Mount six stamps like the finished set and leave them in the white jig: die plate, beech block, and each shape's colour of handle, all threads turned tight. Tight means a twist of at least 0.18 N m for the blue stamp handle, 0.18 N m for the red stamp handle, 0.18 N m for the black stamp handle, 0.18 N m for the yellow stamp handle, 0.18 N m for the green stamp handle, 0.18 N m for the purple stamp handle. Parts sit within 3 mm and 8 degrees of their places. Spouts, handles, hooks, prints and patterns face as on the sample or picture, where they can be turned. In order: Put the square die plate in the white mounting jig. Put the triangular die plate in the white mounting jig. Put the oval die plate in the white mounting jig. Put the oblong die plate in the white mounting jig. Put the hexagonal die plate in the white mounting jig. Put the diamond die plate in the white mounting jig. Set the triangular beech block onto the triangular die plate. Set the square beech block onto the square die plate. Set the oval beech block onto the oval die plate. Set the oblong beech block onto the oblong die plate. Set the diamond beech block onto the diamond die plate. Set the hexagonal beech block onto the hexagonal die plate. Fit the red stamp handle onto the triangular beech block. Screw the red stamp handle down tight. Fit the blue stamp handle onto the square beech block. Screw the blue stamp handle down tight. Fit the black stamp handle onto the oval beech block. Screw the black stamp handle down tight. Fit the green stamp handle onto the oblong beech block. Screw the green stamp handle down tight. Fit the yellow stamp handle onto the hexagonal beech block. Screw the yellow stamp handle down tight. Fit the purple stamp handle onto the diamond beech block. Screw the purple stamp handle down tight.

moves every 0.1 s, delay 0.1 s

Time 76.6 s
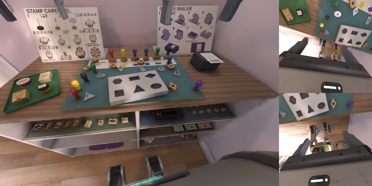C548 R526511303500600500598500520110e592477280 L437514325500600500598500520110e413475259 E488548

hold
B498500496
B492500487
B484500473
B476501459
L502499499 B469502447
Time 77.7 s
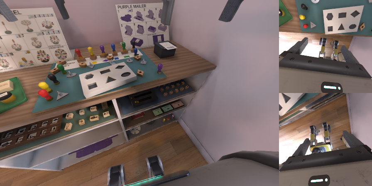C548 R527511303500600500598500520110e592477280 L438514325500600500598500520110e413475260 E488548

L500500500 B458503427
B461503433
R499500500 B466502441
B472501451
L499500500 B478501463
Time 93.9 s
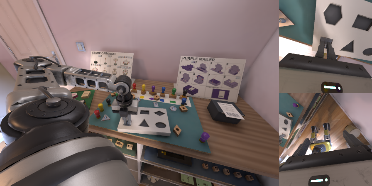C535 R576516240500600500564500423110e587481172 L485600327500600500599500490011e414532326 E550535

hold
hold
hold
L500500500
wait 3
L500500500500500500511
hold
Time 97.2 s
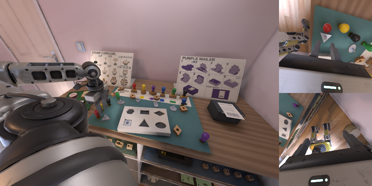C535 R576516240500600500564500423110e587481171 L452592340500600500525500597032e397524296 E550535

L500525500500502500500
L500531499500502500500
L500526499
L500516500
L500507500500500500493
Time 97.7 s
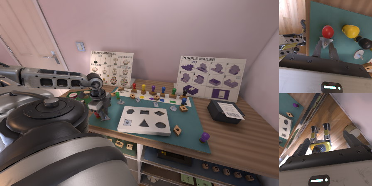C535 R576516240500600500564500423110e587481171 L452605340500600500527500596024e398524300 E550535

hold
hold
L500500500500500500483
hold
hold
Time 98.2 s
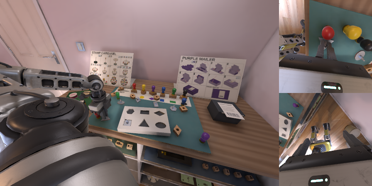C535 R576516240500600500564500423110e587481171 L452605340500600500528500596011e398524300 E550535

hold
L500499500e499504498
L500492500
L501482500
L508469498500502500500
L519462495500505500500
L538470490500508500500
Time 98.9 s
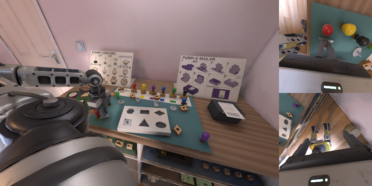C535 R576515240500600500564500423110e587481171 L455595339500600500530500596011e398524299 E550535

L555482486500511500500
L564493484500512500500
L565498483499511500500
L565501482499511500500
L564504483500511499500
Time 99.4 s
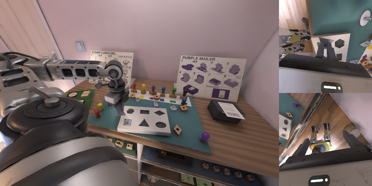C535 R576515240500600500564500423110e587481171 L484588331499600500547501588011e416532327 E550535

L555511485500510499500e556522542
L543517488500508499500e546515528
L525518493
L509514498
L501508500
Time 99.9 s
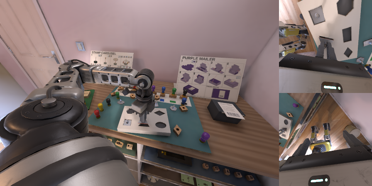C535 R576515240500600500564500423110e586481171 L506595325500600500558500581011e436540340 E550535

hold
hold
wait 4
L500501500
L500503500
L500505500
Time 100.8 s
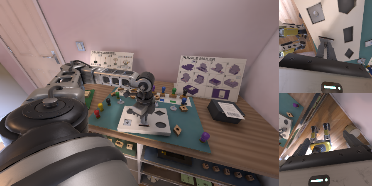C535 R576515240500600500564500423110e587481171 L506597325500600500558500581011e436540340 E550535

L500506500
L500507500
L500507500
L500505500
L500504500
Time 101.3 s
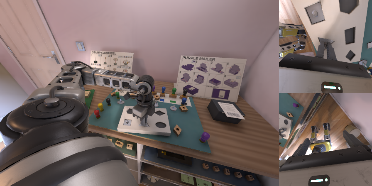C535 R576515240500600500564500423110e587481171 L506600325500600500558500581011e436541340 E550535

L500502500
L500500500
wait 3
L500500500500500500511
hold
hold
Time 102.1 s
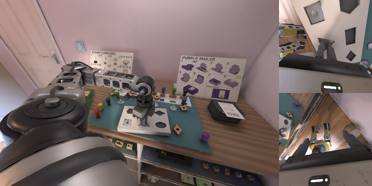C535 R576515240500600500564500423110e587481171 L506600325500600500558500581022e436541340 E550535

hold
L500495500
L500486500
L496478505500504500500
L489473514500511500500
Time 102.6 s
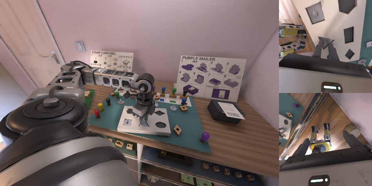C535 R576515240500600500564500423110e587481171 L506595326500600500560500580022e435540340 E550535

L478477528500519500510
L467486543500529500500
L459494552500535501500
L457498555500537501500
L458500555500538500500
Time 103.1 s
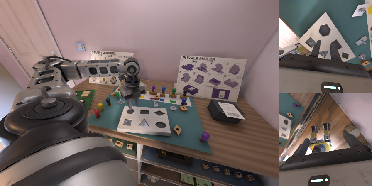C535 R576515240500600500564500423110e587481171 L489588348500600499592500540032e419534330 E550535

L458501555500538500500
L461502551501534500500
L467504543501528500500
L476506531501519500500
L486507518
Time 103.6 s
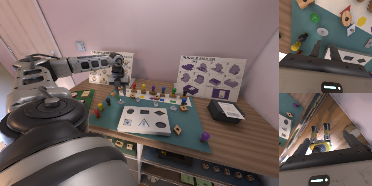C535 R576515240500600500564500423110e587481171 L470589372501600499599499487032e415532326 E550535

L495505508
L499503502
hold
L500500500
hold
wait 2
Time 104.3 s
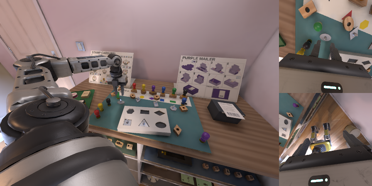C535 R576515240500600500564500423110e587481171 L469591374500600500599500486032e415532326 E550535

hold
L501507499500500500492
L501515499
L500526499
L499531499500499500500
L499526500
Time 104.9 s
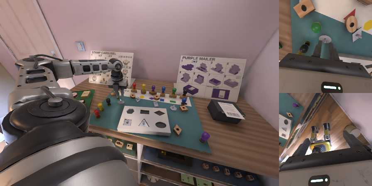C535 R576515240500600500564500423110e587481171 L469600374500600500599500486024e415532327 E550535

L500516500500500500493
L500508500
L500502500500500500483
L500500500
hold
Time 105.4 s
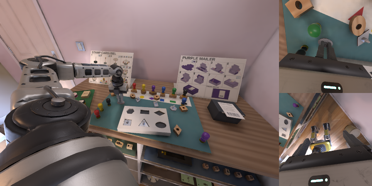C535 R576515240500600500564500423110e587481171 L469605374500600500599500486011e416532327 E550535

hold
L500498500
L500492500
L501484499
L506472496
L512464490
L526468478
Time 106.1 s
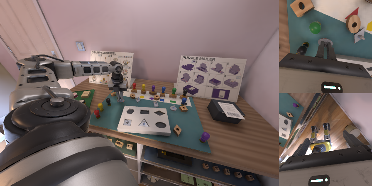C535 R576515240500600500564500423110e587481171 L470596373500600500599500486011e415532327 E550535

L538479467500499500500
L546490461
L548497459499499500500
L548501458
L548501458500499500500e533510523
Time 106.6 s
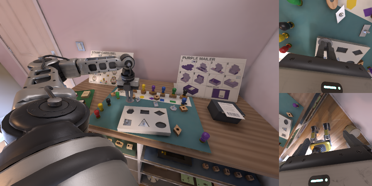C535 R576515240500600500564500423110e587481171 L492588354500600500599500488011e424536334 E550535

L548500458500499500500e538510523
L548500459e545510522
L548502459499499500500e552512520
L547504460e553510517
L539511466
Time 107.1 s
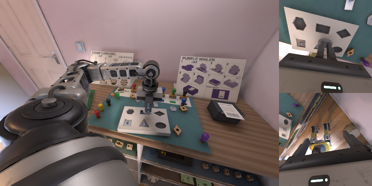C535 R576516240500600500564500423110e587482171 L517590332499600500599500489011e450542345 E550535

L529517475
L516517487500499499500
L505514496
L500507500
hold
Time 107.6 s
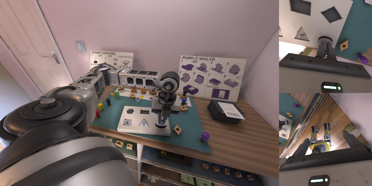C535 R576515240500600500564500423110e587481171 L527596323500600500599500490011e459546346 E550535

L500500500
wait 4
L500501500
L500503500
L500505500
L500507500
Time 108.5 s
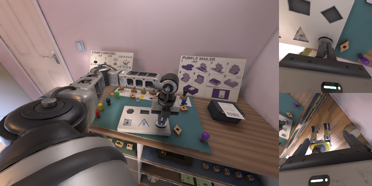C535 R576515240500600500564500423110e587481171 L527597323500600500599500490011e459546346 E550535

L500507500
L500506500
L500508500
L500509500
hold
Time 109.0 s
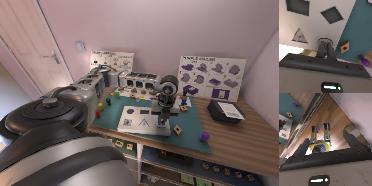C535 R576515240500600500564500423110e587481172 L528599324500600501599500490011e459547346 E550535

L500505498
hold
hold
L500502499
L500501500
L499501502
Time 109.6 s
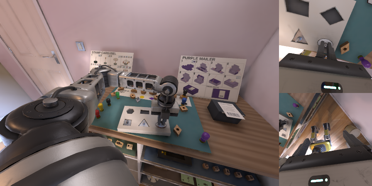C535 R576515240500600500564500423110e587481171 L528599324500600500599500490011e459547346 E550535

hold
L500501502
L500502502
L500504499
L500507497
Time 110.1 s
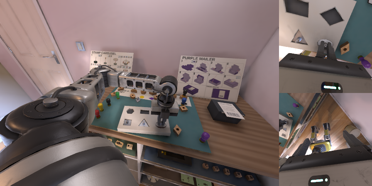C535 R576515240500600500564500423110e587481172 L528600324500600500599500490011e459547346 E550535

hold
hold
L499502500
L499500500
hold
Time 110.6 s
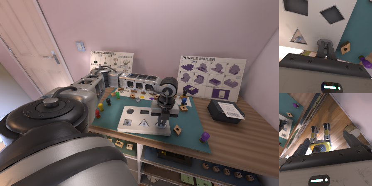C535 R576515240500600500564500423110e587481171 L528600323500600500599500490011e459547346 E550535

hold
L500500500500500500511
hold
L500498500
L500491500
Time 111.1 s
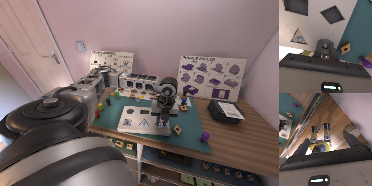C535 R576515240500600500564500423110e587481171 L527600323500600500599500490022e459547346 E550535

L500482502500498500500
L500476510500487500500
L501474521500473500510
L501481533500459500500
L501489542500450500500
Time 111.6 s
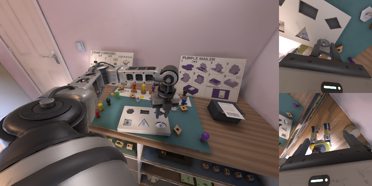C535 R576515240500600500564500423110e587481171 L528589331500600500597500526032e458543346 E550535

L501496547500446500500
L501499548500446500500
L501501548500446500500e501498500
L501501547500447500500e506497501
L501503544501453500500e507499501
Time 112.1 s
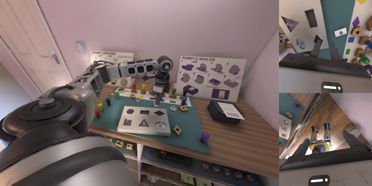C535 R576516240500600500564500423110e587481171 L528589357500600499531501595032e458543346 E550535

L501505538501461500500e508501501
L501505525501476500500
L500505513
L500504505500499500500
hold
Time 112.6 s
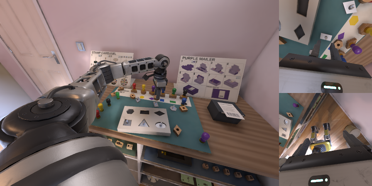C535 R576515240500600500564500423110e587481171 L529591369500600500494500600032e460543347 E550535

hold
hold
hold
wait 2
L500507500500500500492
L500515500
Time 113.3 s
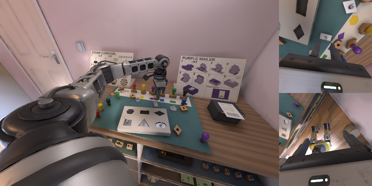C535 R576516240500600500564500423110e587481171 L529592369500600500494500600023e460543347 E550535

L500525500500501500500
L500531500
L499527500500501500500
L500517500500501500493
L500507500
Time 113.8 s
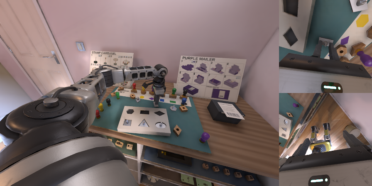C535 R576515240500600500564500423110e587481171 L529605369500600500496500600017e460548346 E550535

L500502500500500500483
hold
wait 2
L500498500
L500492500
L500483500501502500500
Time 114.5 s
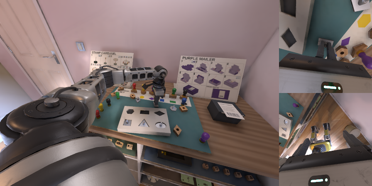C535 R576516240500600500564500423110e587481171 L528605369500600500496500600011e460547346 E550535

L497473497500514500500
L493467492500528500500
L487470485500540500500
L482479478500548500500
L478489474499551501500
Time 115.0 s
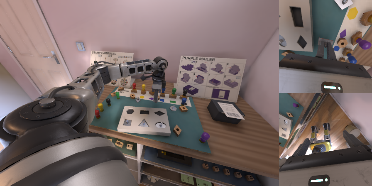C535 R576516240500600500564500423110e587481171 L525591364500600500540499592011e453542346 E550535

L476495473499552501500
L476501472500552500500
L476505472500551500500
L479511474499548500500
L482517479499542501500
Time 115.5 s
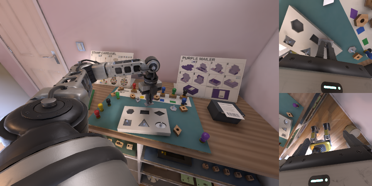C535 R576515240500600500564500423110e587481171 L512590350500600501598500521011e439541342 E550535

L489517488500526500500
L496513495500510500500
L500507499
L501503500
hold
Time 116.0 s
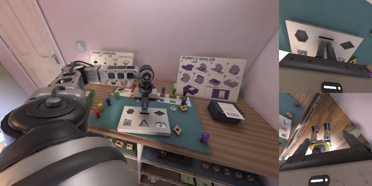C535 R576516240500600500564500423110e587481171 L508596345500600500599500489011e436541341 E550535

hold
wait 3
L500501500
L500503500500501500500
L500505500
L500506500
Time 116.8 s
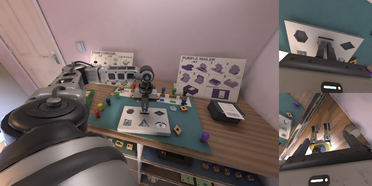C535 R576516240500600500564500423110e587481171 L508598345500600500599500489011e436541341 E550535

L500507500
L500507500
L500506500
L500504500
L500501500
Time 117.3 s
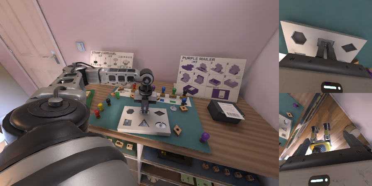C535 R576516240500600500564500423110e587481171 L508601345500600500599500489011e437542341 E550535

L500500500
hold
hold
L500500500500500500511
hold
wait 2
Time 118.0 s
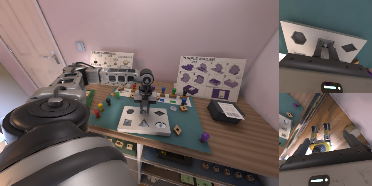C535 R576516240500600500564500423110e587481171 L508601345500600500599500489022e436542341 E550535

L500496500
L500489500
L503481501
L509475503e508495504
L523476507500500500510e524497510
L540483512500501500500
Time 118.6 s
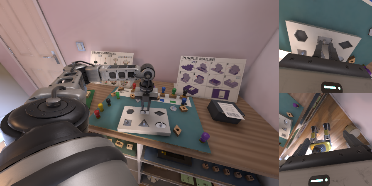C535 R576516240500600500564500423110e587482171 L511592346500600500599500489022e441541343 E550535

L552491515
L557496516500502500500
L558499516
L557501516500502500500
L551503515
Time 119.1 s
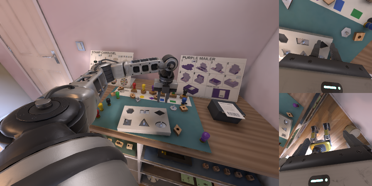C535 R576515240500600500564500423110e586481172 L539587354500600499599500487032e471542347 E550535

L541505512
L528506508
L515506505
L506505503
hold
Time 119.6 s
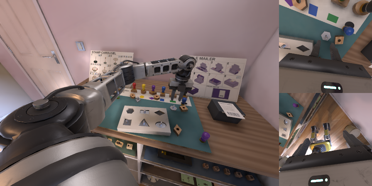C535 R576515240500600500564500423110e586481172 L555590358500600499599500486032e485542345 E550535

hold
hold
hold
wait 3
L500507500500500500492
L499515500
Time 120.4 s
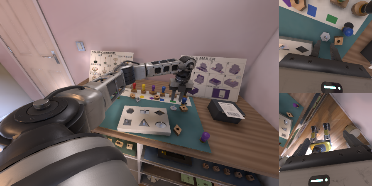C535 R576515240500600500564500423110e587481171 L555590358500600500599500486032e485543345 E550535

L499526500
L500531500
L500526500
L500516500500500500493
L500508500
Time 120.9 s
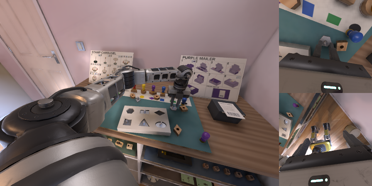C535 R576515240500600500564500423110e586481171 L555603358500600500599500486016e485548344 E550535

L500503500500500499483
L500500500
hold
hold
L500498500
L500492500
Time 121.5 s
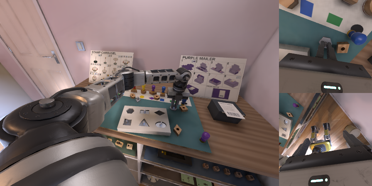C535 R576515240500600500564500423110e587481171 L555604358500600500599500486011e484548344 E550535

L499482500
L492470499
L481462497500499501500
L463469494
L446481491500499500500
